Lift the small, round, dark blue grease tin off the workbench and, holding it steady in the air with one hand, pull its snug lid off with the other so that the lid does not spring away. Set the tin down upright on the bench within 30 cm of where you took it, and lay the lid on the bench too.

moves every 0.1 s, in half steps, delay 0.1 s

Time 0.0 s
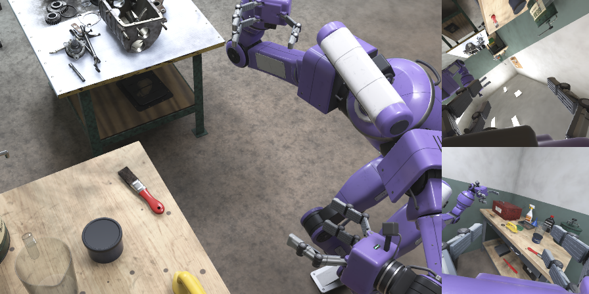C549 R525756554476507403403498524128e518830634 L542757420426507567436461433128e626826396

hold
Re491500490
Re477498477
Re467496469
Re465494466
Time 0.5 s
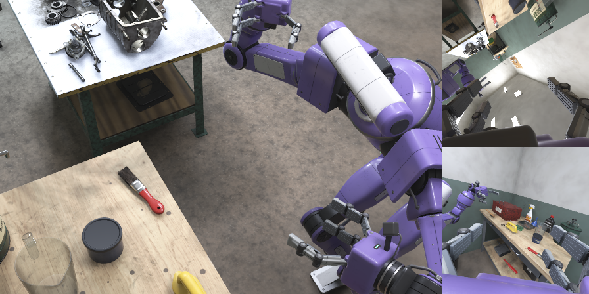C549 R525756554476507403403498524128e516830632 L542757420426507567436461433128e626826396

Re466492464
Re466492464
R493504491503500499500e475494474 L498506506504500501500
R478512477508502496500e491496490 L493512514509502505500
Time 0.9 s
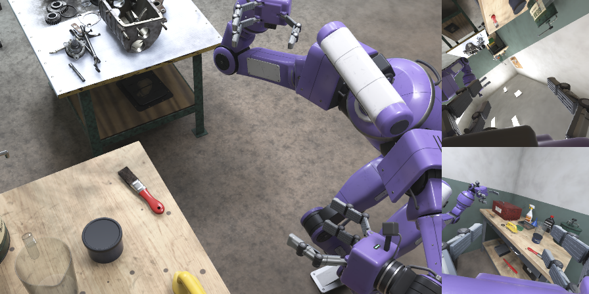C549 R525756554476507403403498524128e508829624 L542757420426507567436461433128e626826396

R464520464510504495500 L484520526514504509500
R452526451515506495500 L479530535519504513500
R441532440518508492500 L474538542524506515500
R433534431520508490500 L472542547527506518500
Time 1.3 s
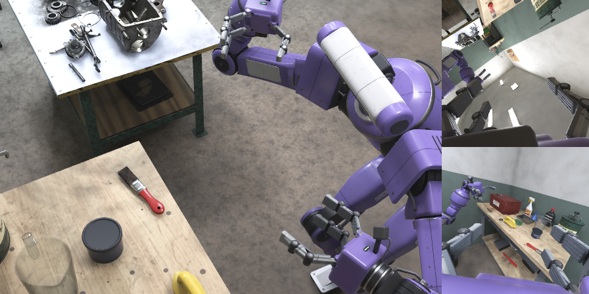C549 R516761545473517405404499527128e507828624 L539762426428493569438464430128e623836400

R428536427521508488500 L471544551529506519500
R428538427521508488500 L470544553529508519500
R430538428520508490500 L470544553529508519500
R428538427520508490500 L470544553529506519500
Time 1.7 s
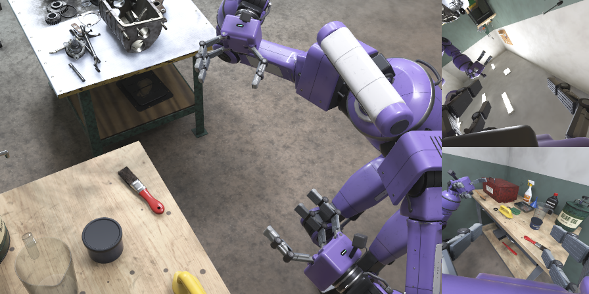C549 R501769529471535411405503532128e508820628 L532772438434468568439471426128e617858413

R430536428520510490500e492412505 L471544551527506518500
R432534429520510492500e488406493 L472544549528508516500
R438532437517508493500 L476538544524508515500
R449526452515506495500 L480530537519504513500
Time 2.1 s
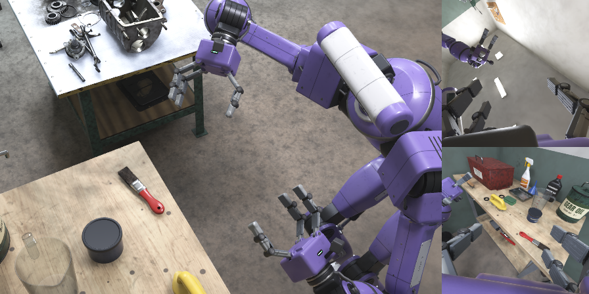C549 R486777513469551420407504538128e506801629 L526781449443445561438480424128e610877435

R459520462510506495500 L485526531516504510500
R460516462510506495500e474470461 L484524528516504510500
R448524449513506492500 L477532534521506512500
R434532436518506492500 L471540545526506516500
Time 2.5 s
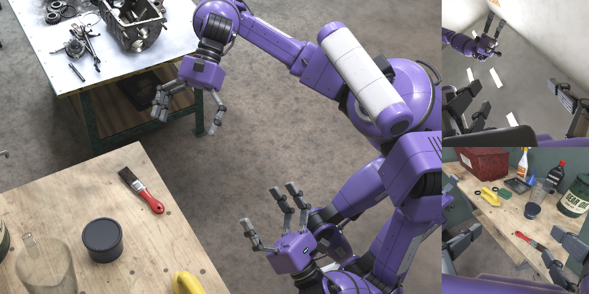C549 R477782504469560427409504542128e503787624 L522787456450433555438484423128e605885453

R429536426520508490500 L472544549528506516500
R432536424520508490500 L474542548526506516500
R433534425522508491500 L479536541522506514500
R431536426522508491500 L478532537519506513500
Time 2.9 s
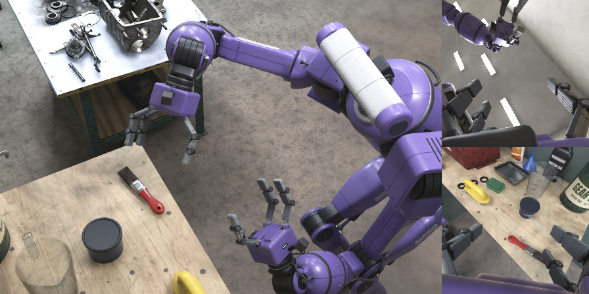C549 R462789488471573438412504547128e488792599 L516796466462417541436492424128e600890480

R429536426520508492500 L483526530515504512500
R428536427520510492500 L487520525514504509500
R431534431520510492500 L493512514
R436532435520508492500 L497504503502500501500e498492512
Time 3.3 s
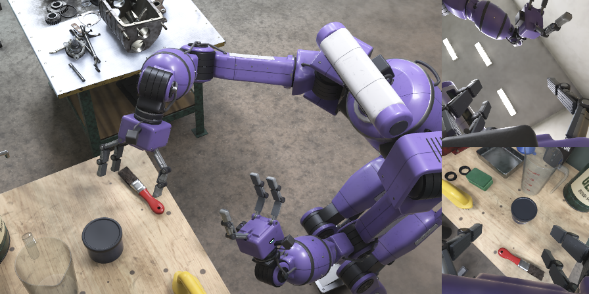C549 R446797473474585453415503552128e483790573 L513801472470410531434496425128e596888496

R446528442517506493500
R454524451512506496500 L500500500
R462520463510506497500
R470514472507504498500
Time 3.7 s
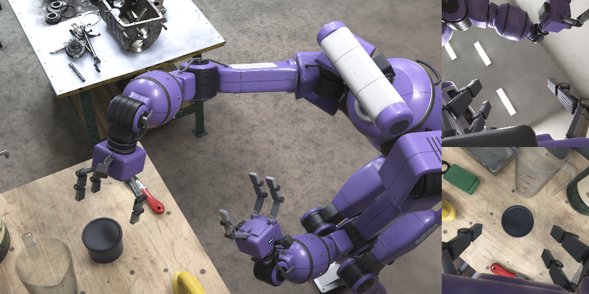C549 R435803461478591465417501556128e485785551 L512801472470410531435496424128e596887498

R483508483504502499500
hold
hold
hold
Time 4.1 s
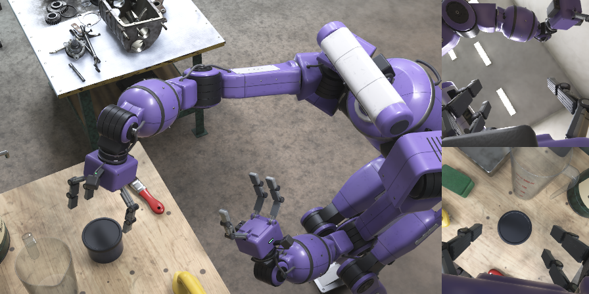C549 R432805458478592468418500557128e488783542 L512801472470410531435496425128e596887498

R498520495499500502483
R495540490
R491552488
R491550488498500499500
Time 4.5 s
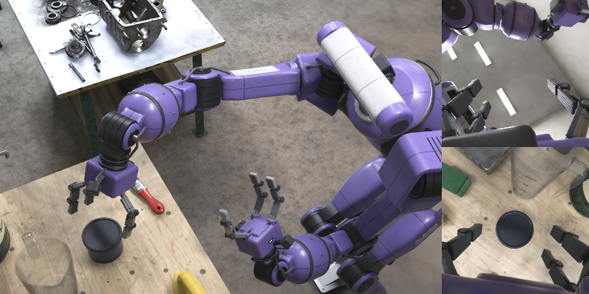C549 R432810457477592468418499557128e487785542 L512801472470410531435496425128e596887497

R495544490
R496530492
R499516497
R500504500
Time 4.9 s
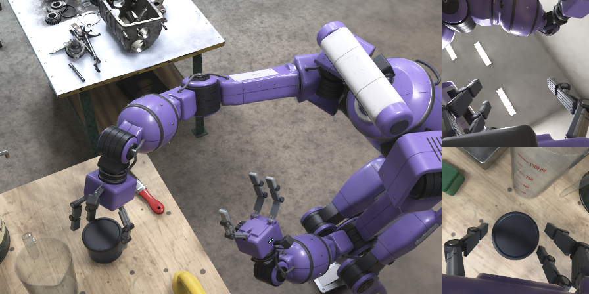C549 R430819455478592468418500557111e487790542 L512801472470410531435496425128e596887497

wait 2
R500500500500500500460 L500500500500500500483
R500500500500500500460
R500500500500500500460
hold
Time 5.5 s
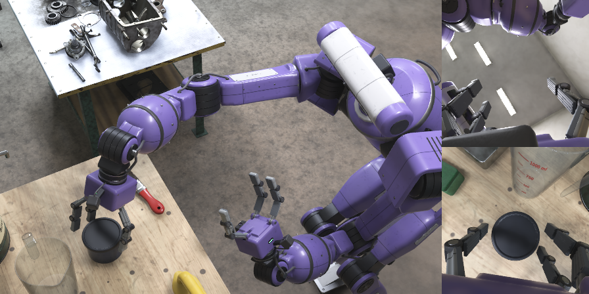C549 R431819455478592468418500557111e487790542 L512801472470410532435496425128e596887497

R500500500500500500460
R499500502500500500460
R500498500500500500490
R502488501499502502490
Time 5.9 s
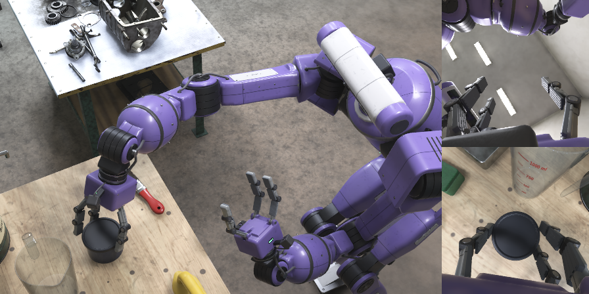C549 R431819455478592467418500557091e487790542 L512801472470410532435496425111e596887497

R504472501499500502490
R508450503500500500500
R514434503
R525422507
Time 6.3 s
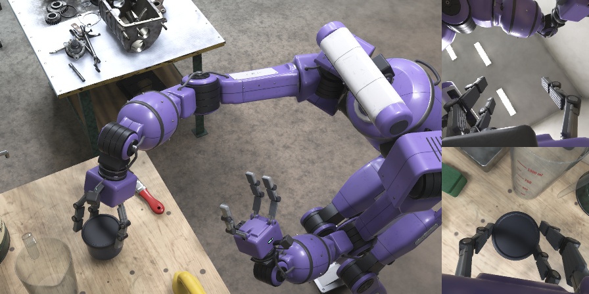C549 R431814455478592467418500557092e487788542 L512801472470410531435496425111e596887497

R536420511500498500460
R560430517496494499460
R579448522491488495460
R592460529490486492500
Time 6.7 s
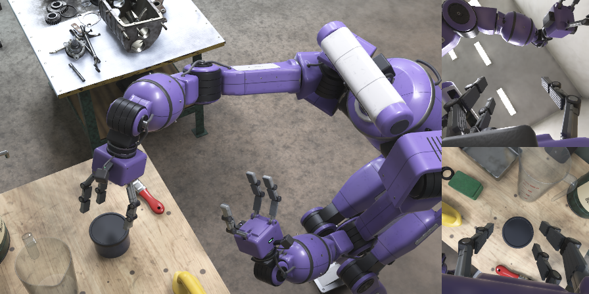C549 R440797457478591466417501556093e487781545 L512801472470410532434496425111e596887498

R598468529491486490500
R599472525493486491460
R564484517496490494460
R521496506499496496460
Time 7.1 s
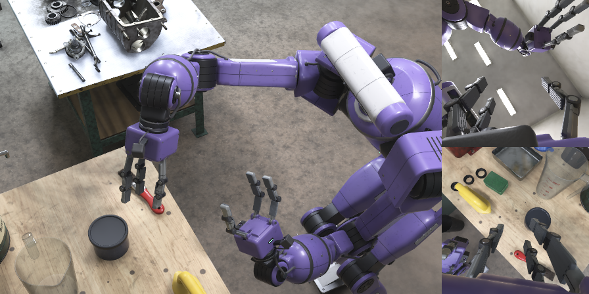C549 R460789463485589457412508547043e484783557 L512801472470410532434496425111e596887497

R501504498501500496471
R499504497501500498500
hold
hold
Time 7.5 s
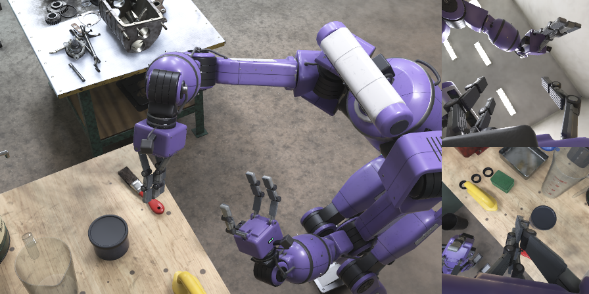C549 R463789464487589457412510546000e484783558 L512801472470410531434496425111e596887497

R500500500
hold
hold
R484508498502502501540
R466518494506504502540
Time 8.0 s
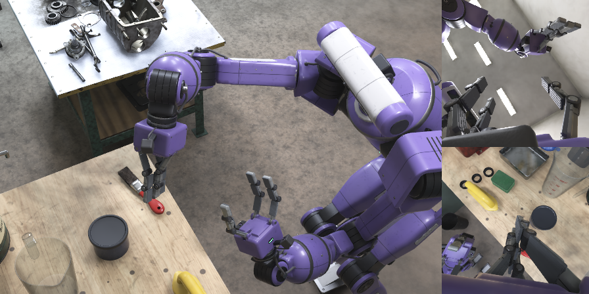C549 R463789464487589457412510546000e484783558 L512801472470410532435496425111e596887497

R450530491508506501540
R440534489508508501540
R431538490509510503540
R431538490509510503540
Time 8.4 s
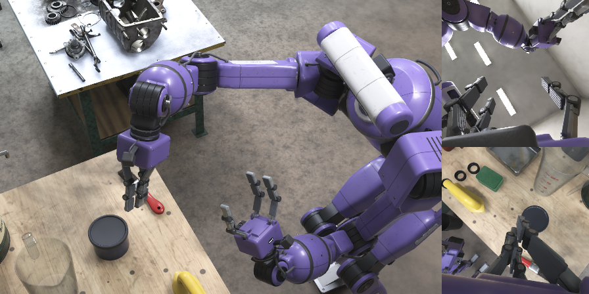C549 R451795462485592463414506551002e485783553 L512801472470410531435496425111e596887498

R438536490509508503540
R447530494508506503540
R460522494506506502540
R470516495505504504540
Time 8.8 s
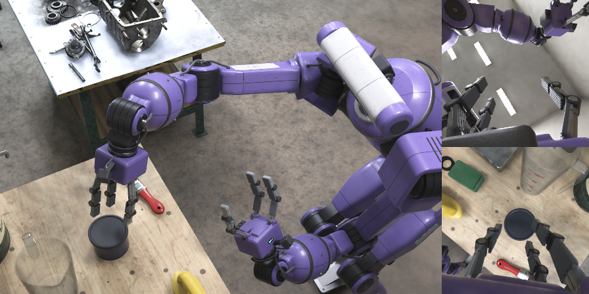C549 R438802460482594470417502555070e487782545 L512801472470410531435496425111e596887498

R482508496503502503540
R494502500499502502530
hold
R500500500500500500500
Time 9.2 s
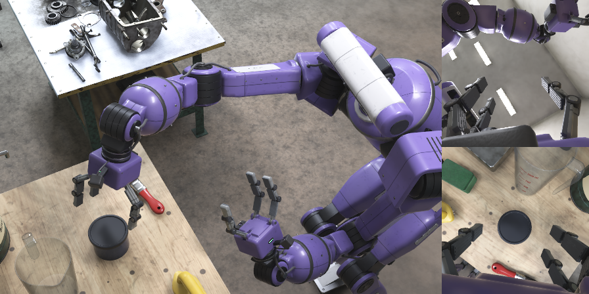C549 R435804460480594472418500557128e488781542 L512801472470410531435496425111e596887498

hold
hold
R501512498500500500483
R498528495
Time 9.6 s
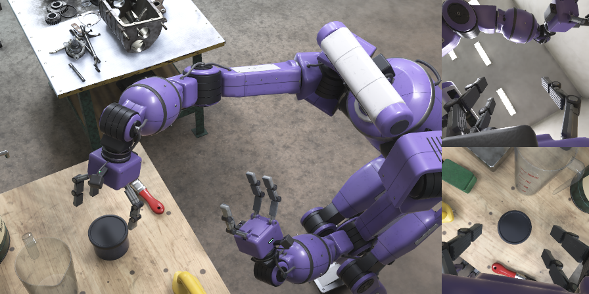C549 R435804459481594472418500557128e488781542 L512801472470410531435496425111e596887497

R495542492
R495546492
R496542492
R498536493
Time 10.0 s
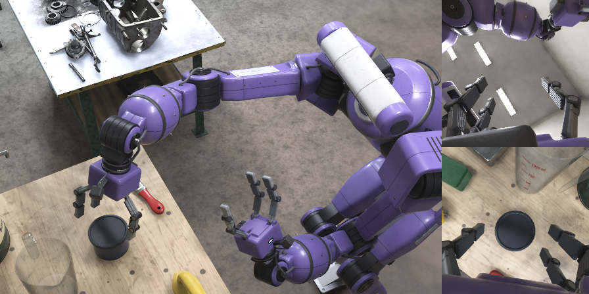C549 R434813458481594472418500557115e487786542 L512801472470410531435496425111e596887497

R498528495
R498520495
hold
hold
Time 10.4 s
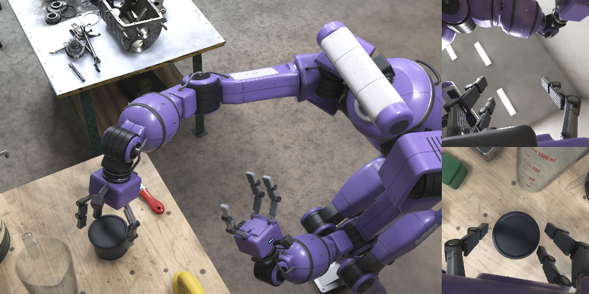C549 R434819457481594472418500557111e487789542 L512801472470410532435496425111e596887497

hold
R499500502500500500460
R500500500500500500460
R500500500500500500460
R500500500
hold
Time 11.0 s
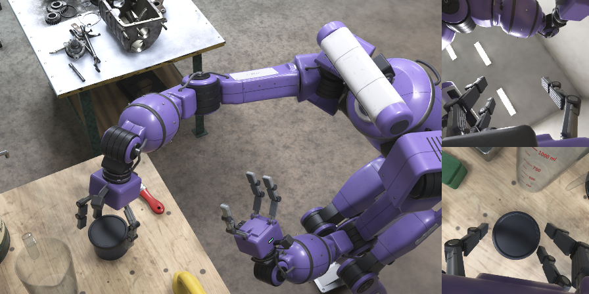C549 R434819457481594472418500557111e487789542 L512801472470410532435496425111e596887497

R500500500500500500460
R500500500500500500460
R500500500500500500490
R500498500500500500490
R502488501500500500490
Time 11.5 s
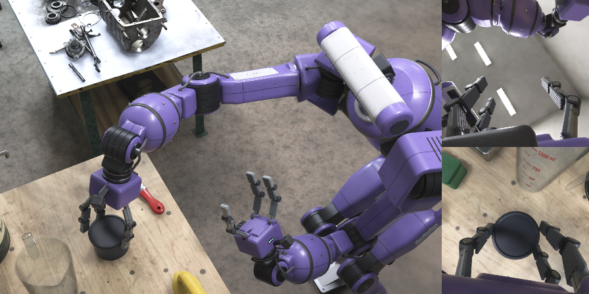C549 R434819457480594472418500557091e487789542 L512801472470410532435496425111e596887497

R506474502
R510454502
R512438502
R519424505
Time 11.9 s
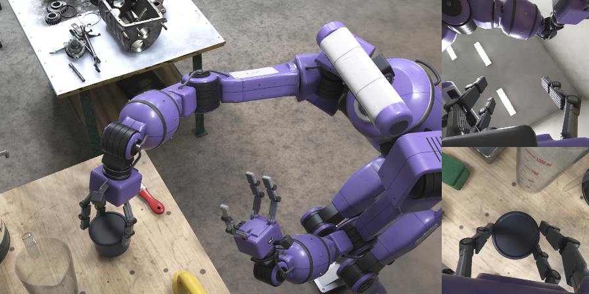C549 R435814457481594472418500557091e487787542 L512801472470410531435496425111e596887497

R533418510498498499500
R556424516494494498500
R575436521493490495500
R589452526492486493500
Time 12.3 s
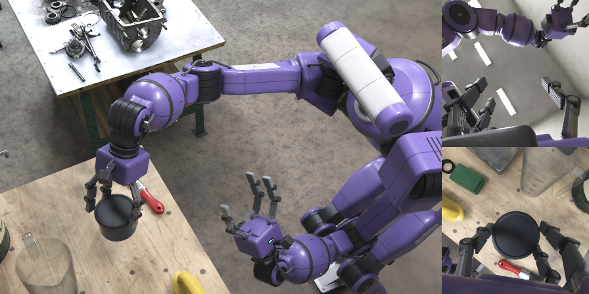C549 R442798459481593470417501555091e487780545 L512801472470410531434496425111e596887497

R597462526490486492500
R599466527490486492500
R599466527490486492500e495496556
R599466527490486492500e498488548
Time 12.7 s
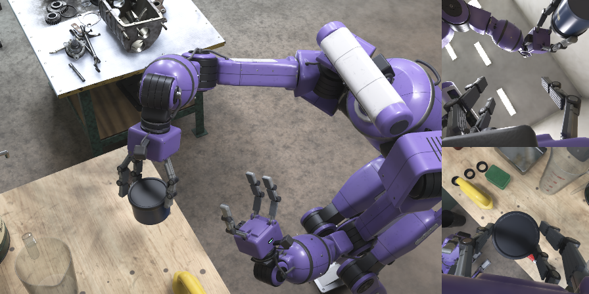C549 R462789464488592462412508547091e485781556 L512801472470410532434496425111e596887497

R601466528490486492500
R601464526490484492500
R597470526491486490500
R589472524492488493500
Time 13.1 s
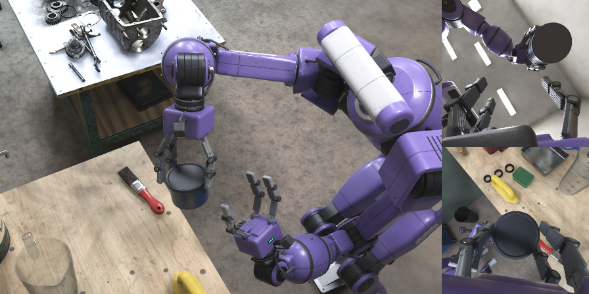C549 R484782470497589454408515537091e484779565 L512801472470410532434496425111e596887498

R583478524496492494500 L500496500
R574484520497496497500 L499488502
R560490515 L498478506
R547494513 L495470507
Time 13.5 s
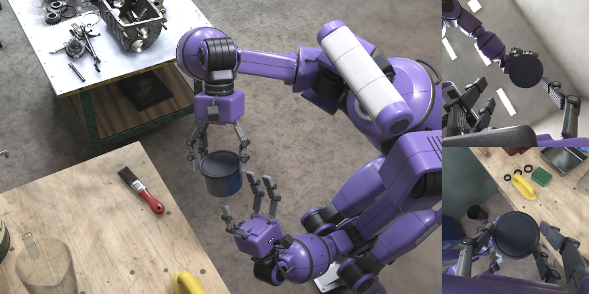C549 R502778475502587450407520531091e485779569 L512800472470410531435496425111e596887497

R533496508 L494466506
R518498504 L495464509
L495464507
L496470505
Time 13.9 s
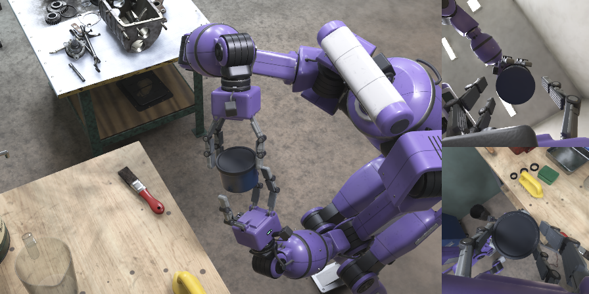C549 R509777477502587450407520530091e485778569 L511793474470410532434496425111e593886496

L498476506
hold
hold
L500500500
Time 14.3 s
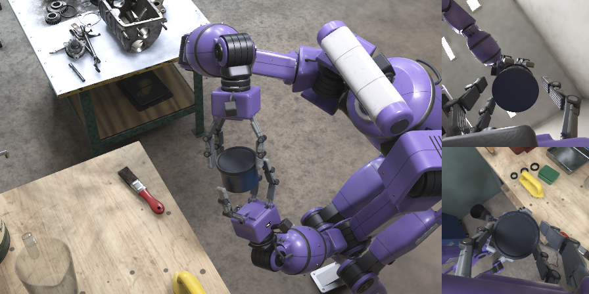C549 R509777477503587450407520530091e485778569 L510788475470410532434496425111e591885495

hold
L500500500500500500460
L500500500500500500460
L500500500500500500460
hold
L500500500500500500460
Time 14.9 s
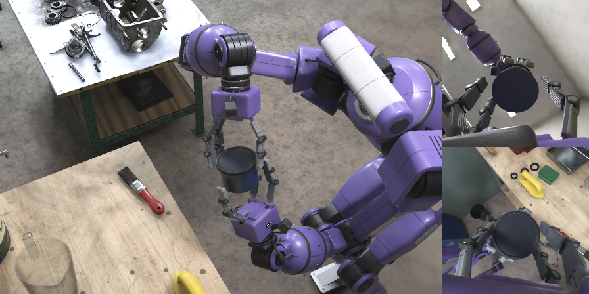C549 R509777477503587450407520530091e485778569 L510788475470410531435496425107e591885496

L500500500500500500460
L502500501500500500490
L502500501500500500490
R500496500 L502500501500500500490
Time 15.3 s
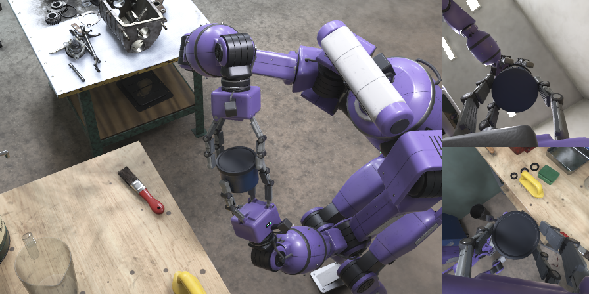C549 R509777477503587450407520530091e485778569 L510788475469410531435496424083e591885496

R499490502
R499482504
R496478505
R498478506
